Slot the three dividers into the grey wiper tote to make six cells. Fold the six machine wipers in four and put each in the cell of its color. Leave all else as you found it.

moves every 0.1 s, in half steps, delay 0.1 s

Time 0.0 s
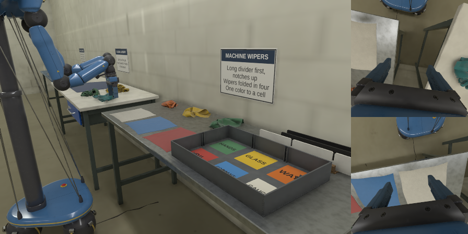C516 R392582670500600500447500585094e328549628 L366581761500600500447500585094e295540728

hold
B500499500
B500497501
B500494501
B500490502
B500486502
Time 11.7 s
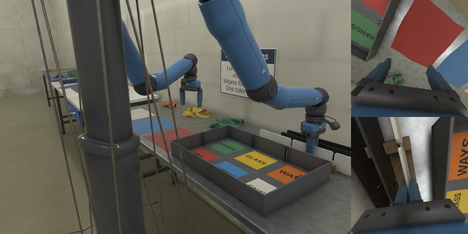C516 R633614490500600500416500446009e566535452 L517581579500600500419500559094e464540522

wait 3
R500490500
R498478501
R498464501
R500454500
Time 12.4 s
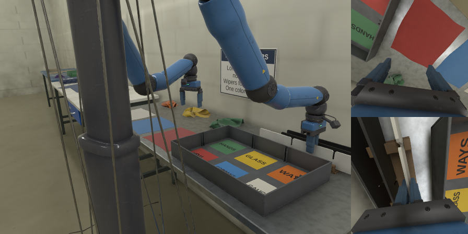C516 R633611490500600500416500446009e565536451 L517581579500600500419500559094e464540522

R499442498
R499434498
R496434501
R489440499
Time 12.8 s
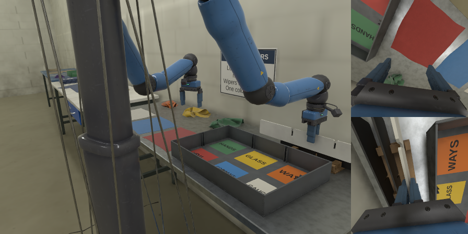C516 R633598490500600500416500446009e563537450 L517581579500600500419500559094e464540522

R468462498
R448482499
R436494498
R431498497
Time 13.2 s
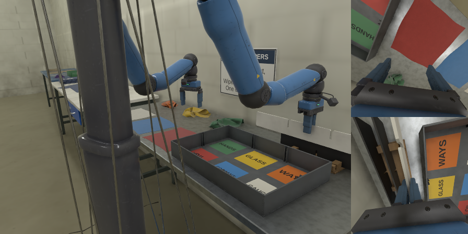C516 R625591490500600500416500446009e555542448 L517581579500600500419500559094e464540522

R429500498
R431500497
R431500497
R431500497501502502500
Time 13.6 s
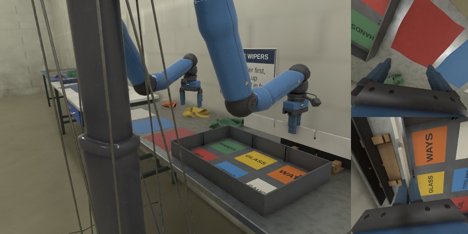C516 R609591489500600500416500446009e544546443 L517581579500600500419500559094e464540522

R431498497
R431498497500500500500
R431500497
R431500497
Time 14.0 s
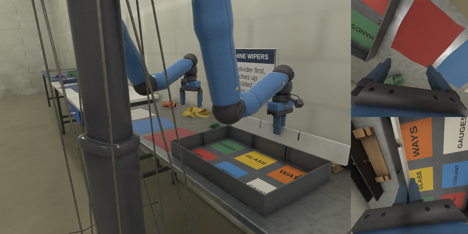C516 R596591489500600500415500447009e536549439 L517581579500600500419500559094e464540522

R431498497
R432498499
R432500499
R432500496501502502500
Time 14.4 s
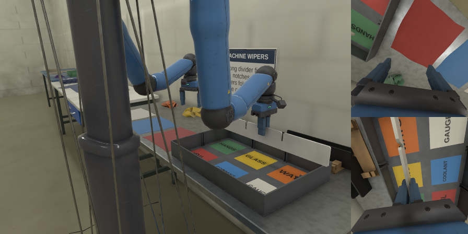C516 R579591488501600500415501447009e525551430 L517581579500600500419500559094e464540522

R432500496
R433502497
R449508498
R468514498
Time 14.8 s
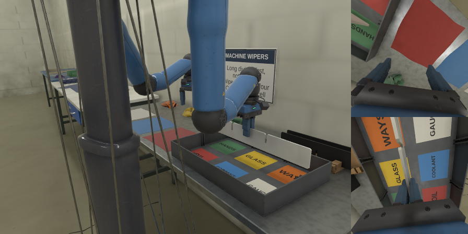C516 R565591488501600500415501448009e520551424 L517581579500600500419500559094e464540522

R484518500
R494518499
R497510500
R500502500
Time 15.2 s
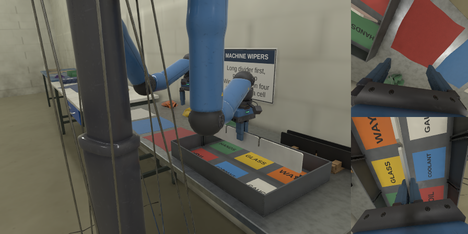C516 R561595488500600500415500448009e518550421 L517581579500600500419500559094e464540522

hold
hold
hold
R500504500
R501508502
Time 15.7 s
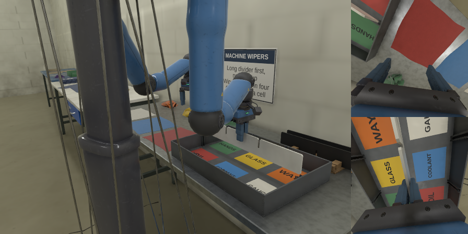C516 R561596488500600500415500448009e518550421 L517581579500600500419500559094e464540522

R500510500
R500510500499500498500
R500508500
R498508501500500500500
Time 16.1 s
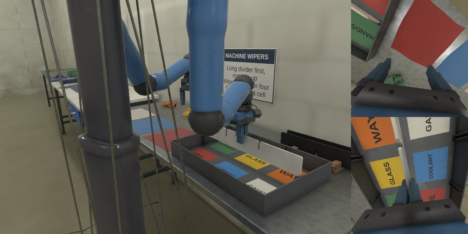C516 R561598488501600500415501447009e518550421 L517581579500600500419500559094e464540522

R500510500
R499510498
R499510498
R500510500
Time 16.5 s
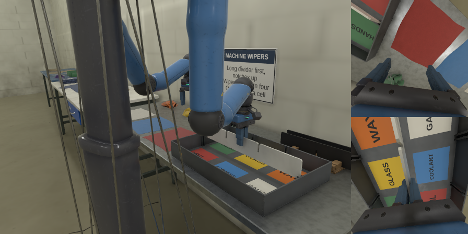C516 R561600488500600500415500448009e518550421 L517581579500600500419500559094e464540522

R500508500
R500508500
R500510500
R500510500
